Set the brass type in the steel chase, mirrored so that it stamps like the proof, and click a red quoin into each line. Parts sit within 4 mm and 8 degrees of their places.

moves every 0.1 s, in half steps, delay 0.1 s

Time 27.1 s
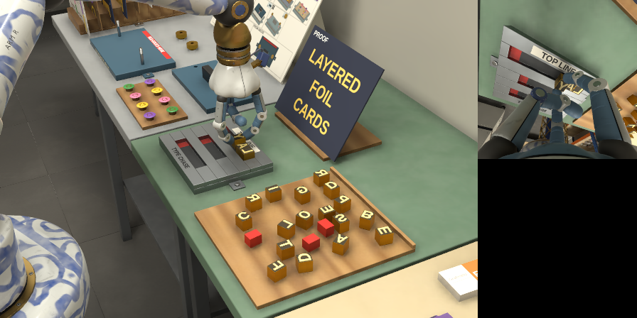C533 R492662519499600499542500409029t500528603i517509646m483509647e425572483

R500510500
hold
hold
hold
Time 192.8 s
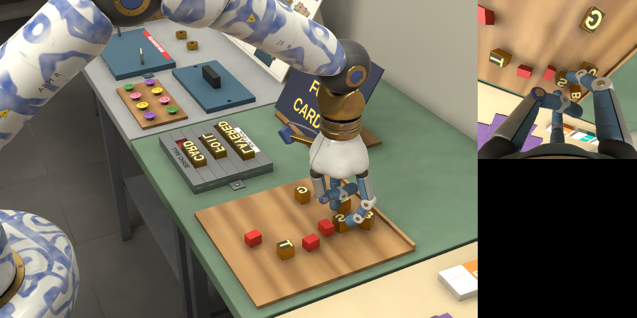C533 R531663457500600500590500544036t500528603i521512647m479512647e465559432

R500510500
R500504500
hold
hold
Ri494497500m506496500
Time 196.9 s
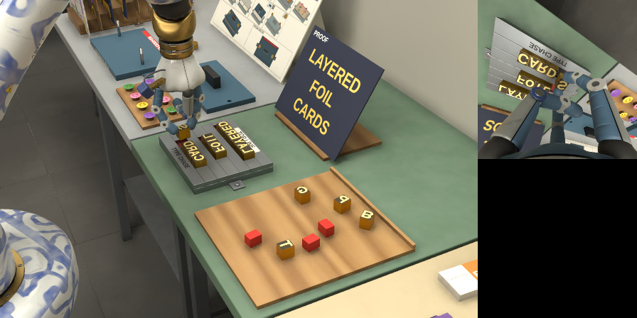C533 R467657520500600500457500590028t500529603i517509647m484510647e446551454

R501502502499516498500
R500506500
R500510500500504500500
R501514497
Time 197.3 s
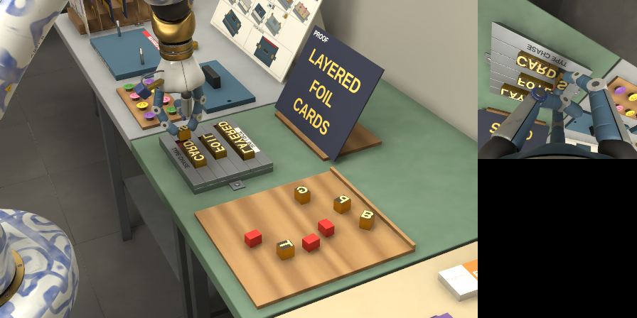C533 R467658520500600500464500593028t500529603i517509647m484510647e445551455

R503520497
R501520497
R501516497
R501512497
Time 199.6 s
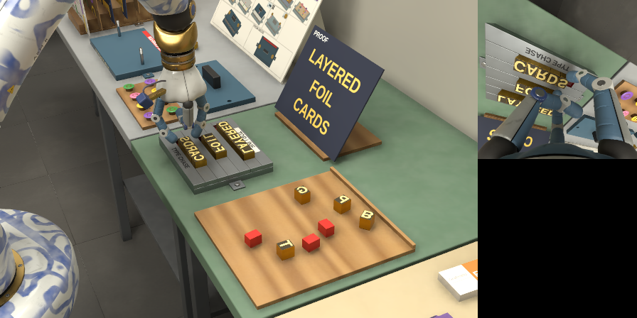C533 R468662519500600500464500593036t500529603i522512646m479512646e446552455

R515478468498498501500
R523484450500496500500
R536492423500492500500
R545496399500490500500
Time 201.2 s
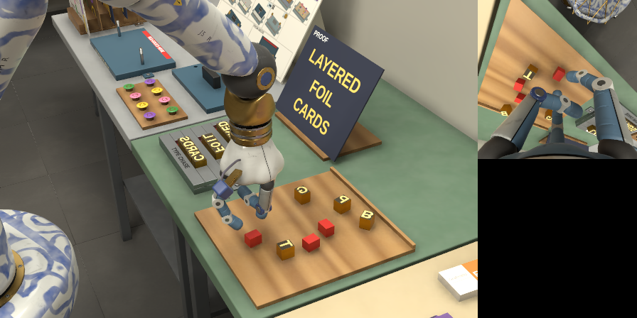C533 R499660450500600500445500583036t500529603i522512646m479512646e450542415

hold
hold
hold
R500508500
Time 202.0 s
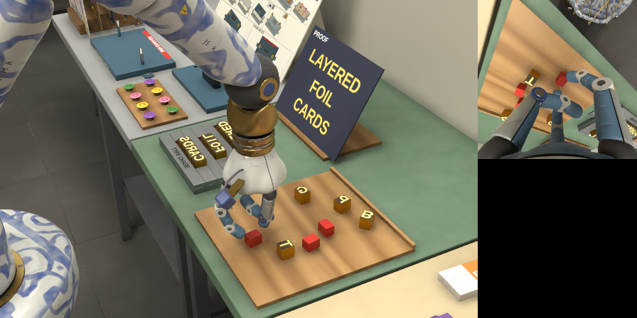C533 R500663449500600500445500583036t500528603i522512646m479512646e451543415

R500510500
hold
hold
hold
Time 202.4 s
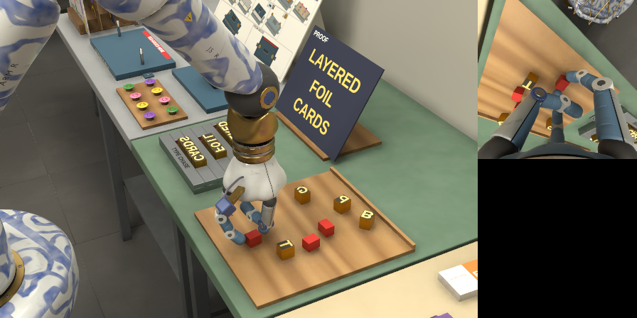C533 R500665449500600500445500583036t500529603i522512646m479512646e453544415

hold
Ri495497500m505498500
hold
Rm504498500
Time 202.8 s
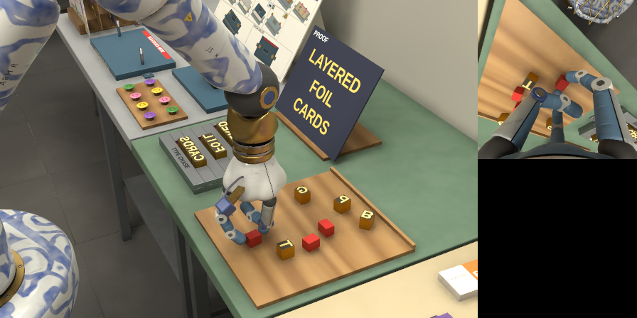C533 R500665449500600500445500583033t500528603i520511647m481511647e453544415

hold
Ri496498500m502498500
Ri495498499m504498499
Ri494498499m505497499
Ri494499498m506498498
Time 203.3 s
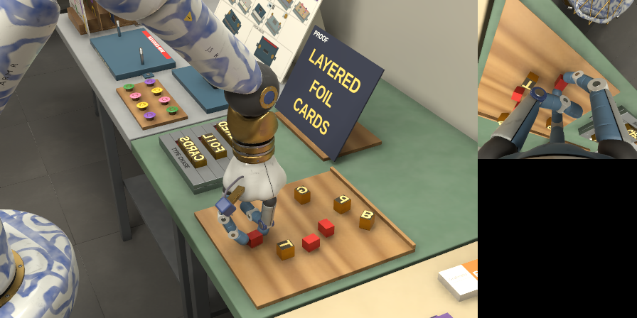C533 R500665449500600500445500583029t500529603i517509647m482509647e453544415

Ri493500498m507499498
Ri493500497m508500497
hold
hold
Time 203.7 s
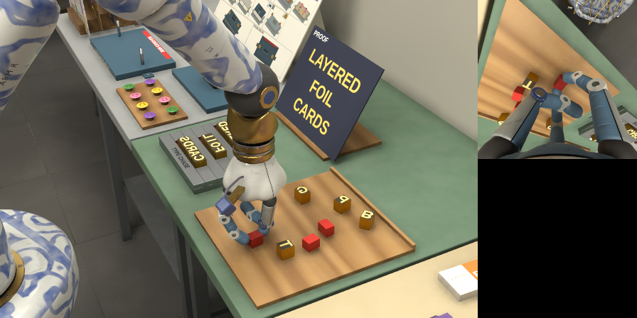C533 R500665449500600500445500583028t500529603i517509647m483508647e453544415

R500484500
R500468500
R498462501
R499462507
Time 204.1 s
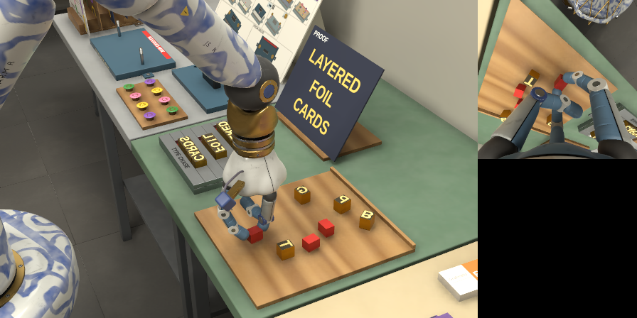C533 R500662449500600500445500583028t500528603i517509647m483509647e451543415

R496470528
R491480551500502500500
R485488584500504500500
R479494608500506500500
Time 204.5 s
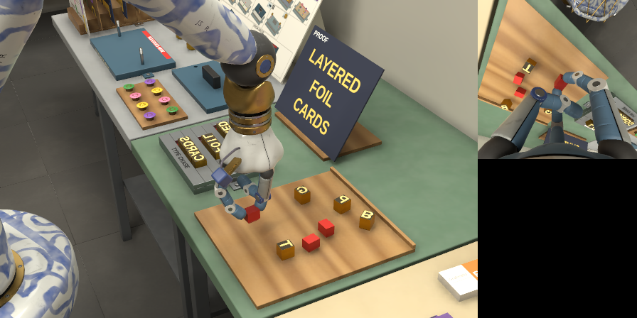C533 R499656455500600500445500584029t500529603i517509647m483509647e448541417

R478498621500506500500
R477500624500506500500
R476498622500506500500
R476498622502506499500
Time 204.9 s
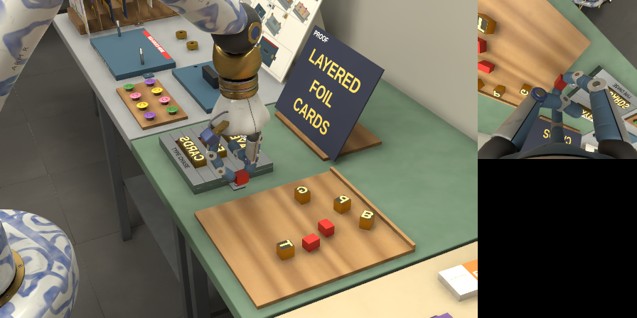C533 R494655480500600499449501586028t500528603i517509647m483509647e451544430

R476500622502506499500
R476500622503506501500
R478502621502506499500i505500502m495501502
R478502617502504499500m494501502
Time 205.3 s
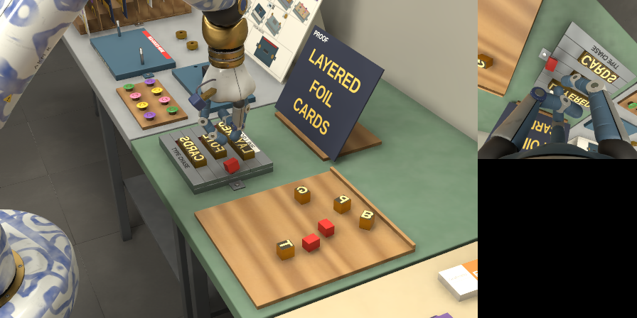C533 R489655506500600499453500588021t500529603i511509645m490509645e453552445

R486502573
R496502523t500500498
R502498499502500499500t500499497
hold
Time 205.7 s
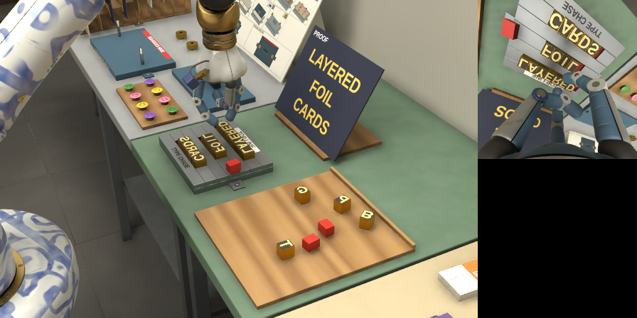C533 R486655523500600499455500589028t500528602i516509647m484509646e453559456

R500500500
Ri505503500m495503500
Rt500500501
Rt500501502
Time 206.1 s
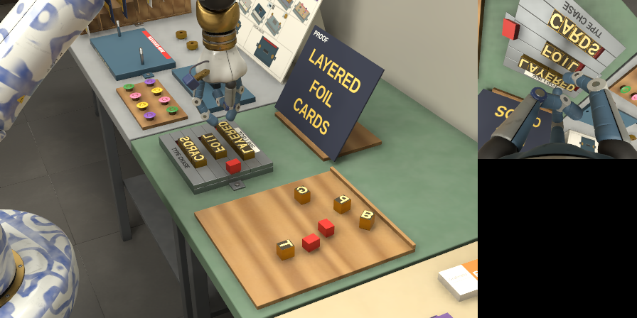C533 R486655522500600500455500589029t500528600i517510647m483510646e453559456

Rt500501502
hold
Rt500500501
hold
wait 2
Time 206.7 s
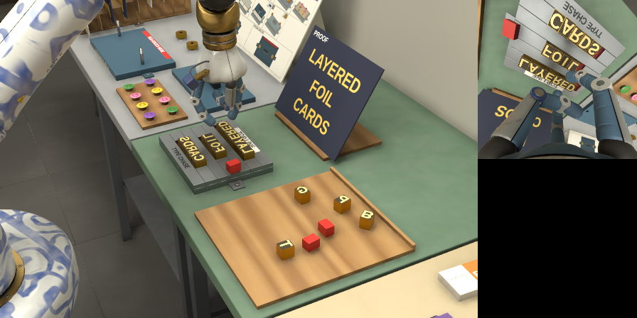C533 R486655522500600500455500589035t500528602i521512647m479512646e453559456

hold
R503498486
R507498469500498500500
R512500439500494500500
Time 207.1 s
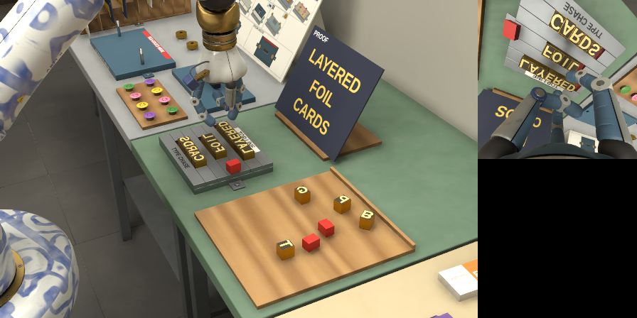C533 R487655521500600500455500589035t500528602i521512647m479512646e453558455

R517502415500492500500
R517504404500492500500
R518506411500494500500
R514506434498496501500
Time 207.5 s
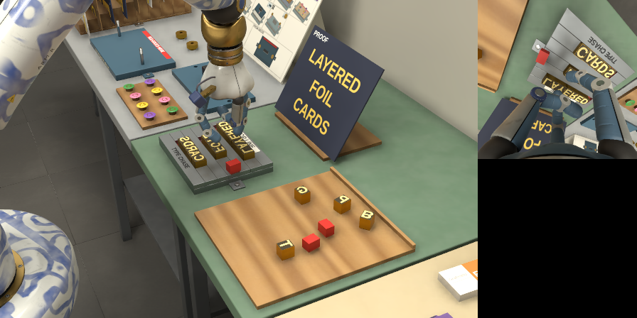C533 R490656505500600501450500587035t500528603i521512647m479512646e453552444

R507506458
R503504481498498501500
hold
hold
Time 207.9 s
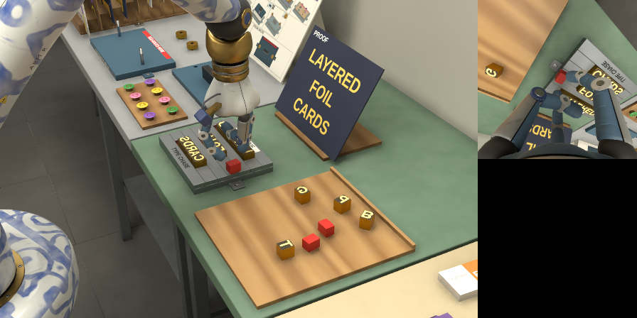C533 R491657495500600500448500586035t500528602i521512647m479512646e453549439

hold
R500508500
R500516500
R500520500
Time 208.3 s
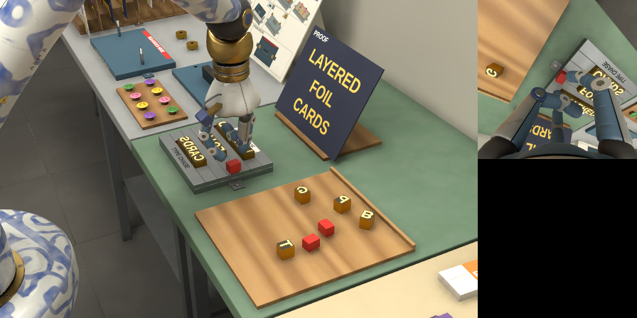C533 R492658495500600500448500586035t500528603i521512647m479512646e453549439

R500520500
R500516500
R500508500
R500504500
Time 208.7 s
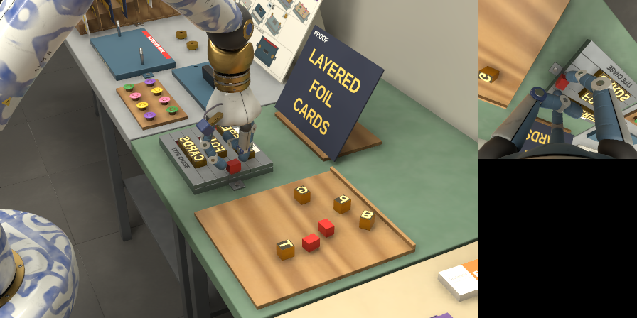C533 R492662495500600500448500586035t500528602i521512647m479512646e455551440

hold
hold
hold
Ri494497500m506496500
hold
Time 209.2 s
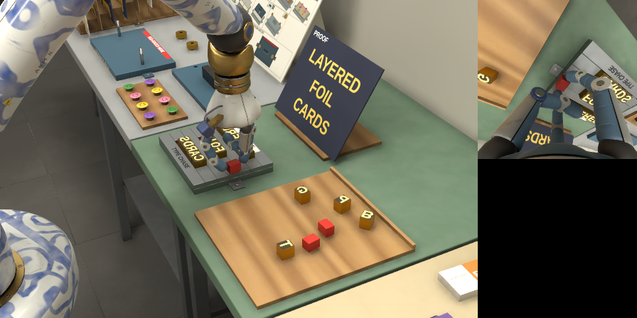C533 R492662495500600500448500586035t500528602i521512647m479512646e455551440

hold
Ri495498499m504498500
Ri493497498m506498499
Ri491496497m508498498
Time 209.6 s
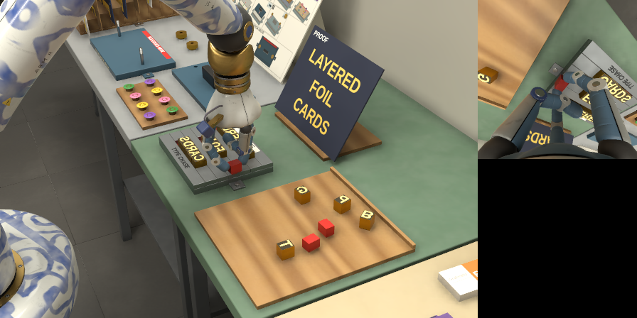C533 R492662495500600500448500586029t500528603i517509648m483509647e455551440

Ri489496496m510498497
Ri488497495m512498496
Ri487498494m513499494
hold
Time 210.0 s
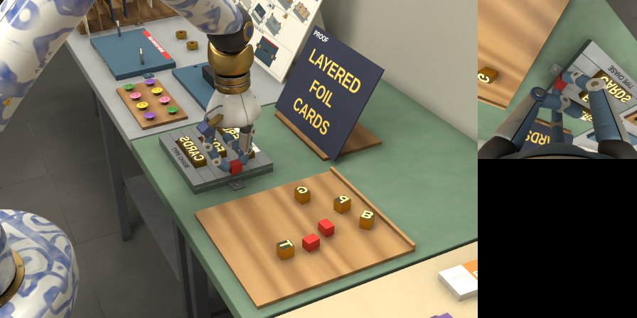C533 R492662495500600500448500586027t500528602i517508647m483508648e455551440

hold
hold
R498482501
R498468501
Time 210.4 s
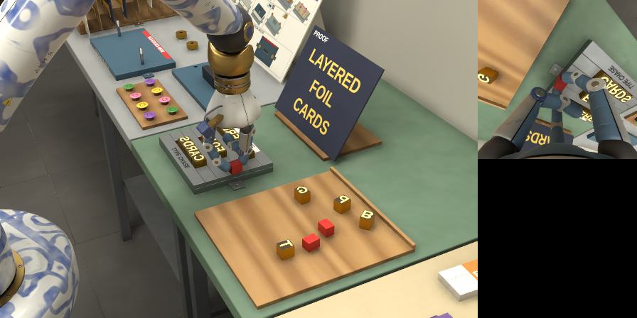C533 R492662495500600500448500586027t500528603i516508647m483508647e455551440

R498460501
R500462504500502500500
R496468523
R492480544500504500500
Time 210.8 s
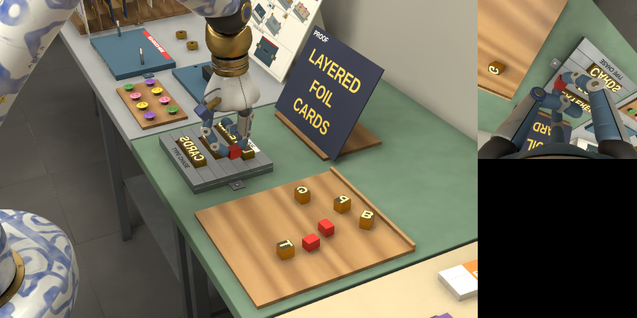C533 R491654496500600500449500586027t500528602i516507647m483508647e452548439

R486490573500506500500
R481494596500506500500
R479500608500506500500
R478508606502506499500
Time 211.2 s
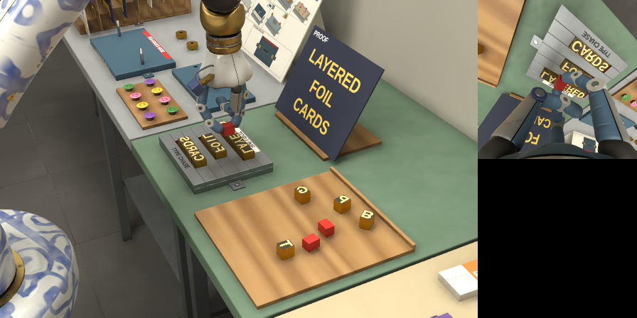C533 R488652513500600499452501588027t500528602i516507647m483508647e452552447

R480516599502506499500
R482522589502506499500
R488524565502506499500
R492522540
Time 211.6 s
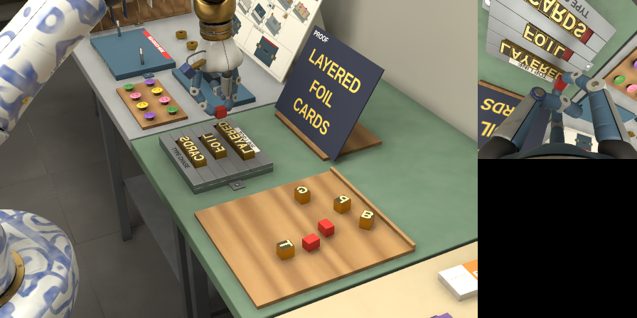C533 R484656534500600499456501590027t500528603i516507647m483508647e452564463

R496512517
hold
hold
hold
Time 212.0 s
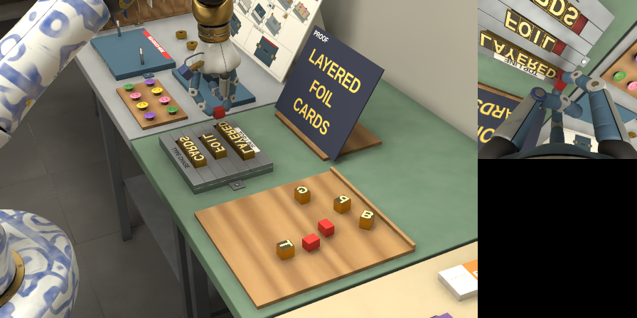C533 R483658537500600500457500590027t500528602i516507647m483508647e451568467

hold
R501506502500504500500
R501512502500508500500
R500518500
R500522496500502500500
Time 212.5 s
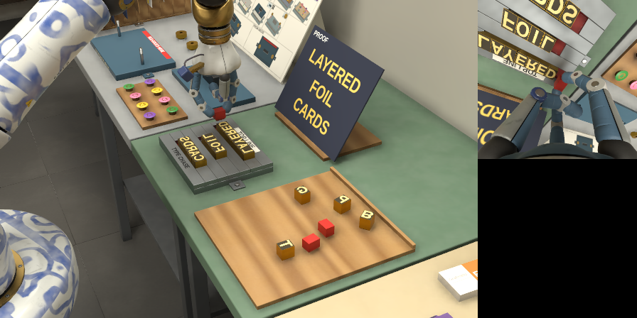C533 R484659537500600500460500592027t500528603i516507647m483508647e451569467

R501520497
R502516499
R500512500
R500508500
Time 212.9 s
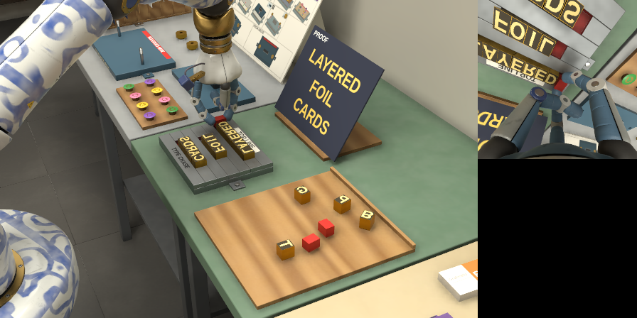C533 R484664537500600500461500592027t500528602i516507647m484508647e452571468

R500504500
hold
hold
Ri506503500m494503500
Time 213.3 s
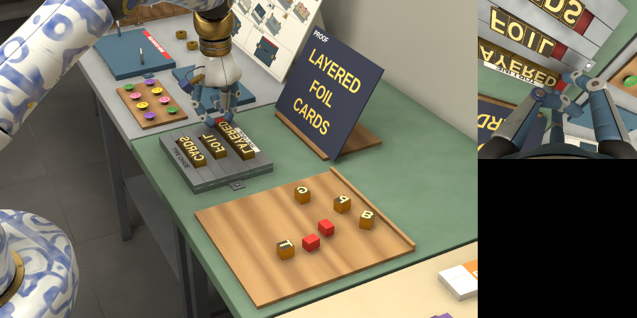C533 R484665537500600500461500592027t500528603i516507647m484508647e452571468

Rm494503499
Ri506503499
Ri505503500m495503500
R500500500i501502500m499502501
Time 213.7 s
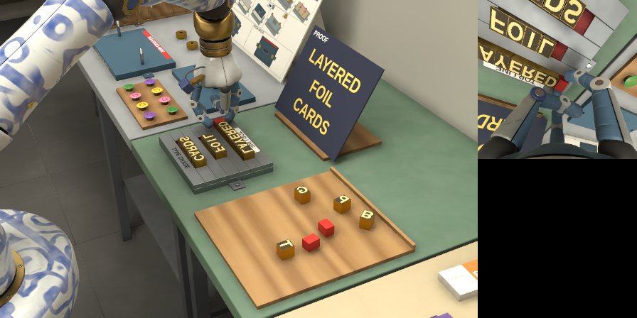C533 R484665537500600500461500592034t500528603i521510646m479511646e452571468

Ri499502501
hold
Rm502500500
Ri499500500
Ri498500500
hold
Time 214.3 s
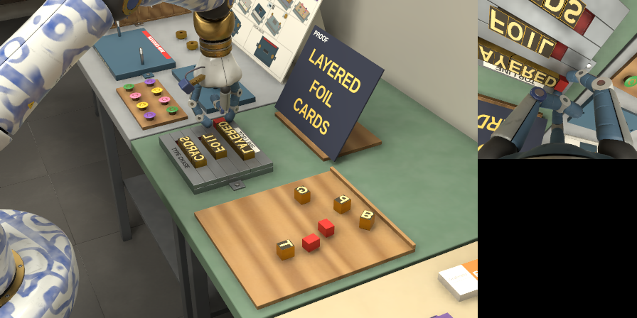C533 R484665537500600500461500592036t500528602i522512647m479513647e452571468

hold
R500488500
R499476498i501500500
R503470492500504500500
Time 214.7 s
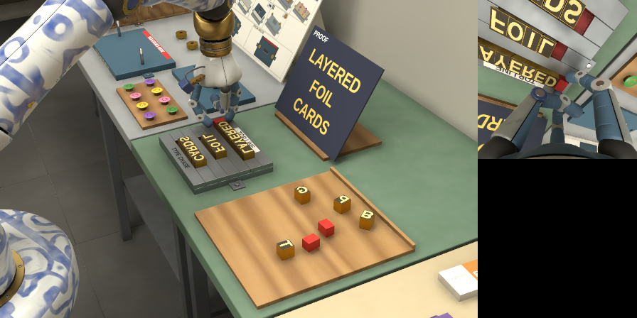C533 R484664537500600500461500592035t500528603i520512647m479513646e452571468

R508470484500508500500
R517476467500516500500
R525484451500524500500
R538492424498536501500
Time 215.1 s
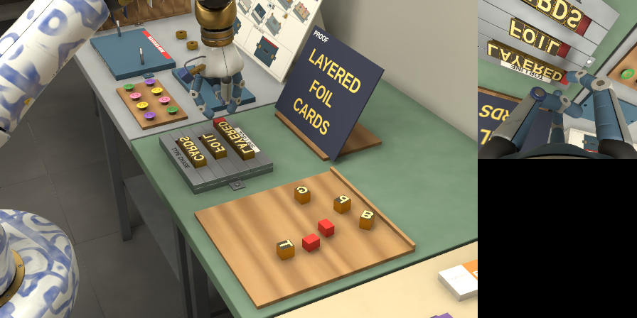C533 R486658533501600500467500594035t500528603i521512647m479513646e452566464

R550496400498548501500
R555498387501554502500e514460434
R556498384501556502500e515466436
R557500386498556501500e509472442
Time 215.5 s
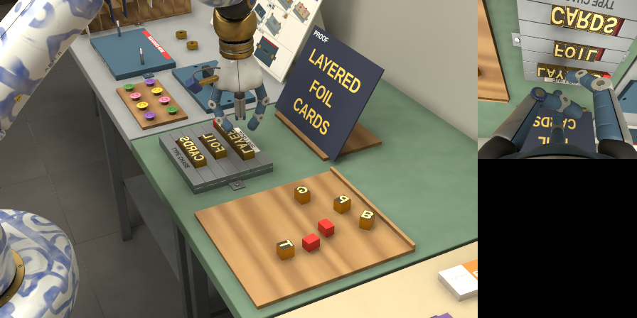C533 R495657513500600500499500600035t500528602i521512647m479513646e454558453

R556500389498554501500
R558500388498554501500
R557498386500554500500
R556500389500554500500
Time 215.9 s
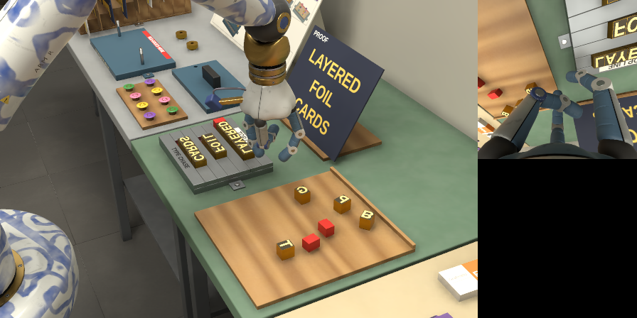C533 R508657488500600500540500592035t500528603i521512647m479513646e456552441

R556504389498554501500
R553508396498550501500
R547510408500544500500
R533510433499532498500
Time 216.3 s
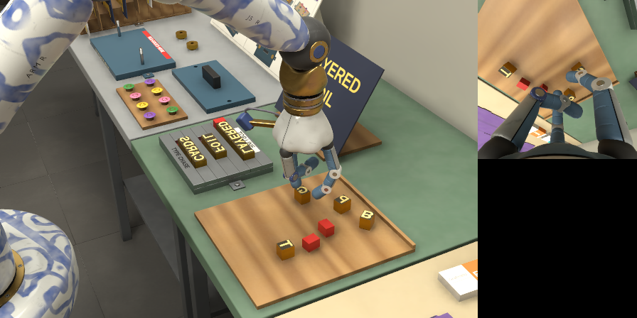C533 R519658465499600500573500569035t500528602i521512647m479513646e458552432

R520508459499520498500
R510506483
R503502497498502501500
R500500500
